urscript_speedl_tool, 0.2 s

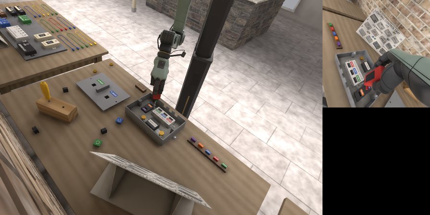R 97 642 768, -1 100 1, -20 0 -98, 35, tips 9 28 147, 31 78 149, 10 85 150, -14 51 67. Base. Camera 835, 12 71 70, 99 -17 0

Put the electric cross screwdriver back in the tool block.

speedl(in_tool([-0.003, 0.000, -0.025, 0.00, 0.00, 0.00]), a=5)
rq_move(212)
set_thumb([0.000, 0.000, 0.000])
set_index([0.000, 0.000, 0.000])
set_middle([0.000, 0.000, 0.000])
set_ring([0.000, 0.000, 0.000])
set_base([0.000, 0.000, 0.00])
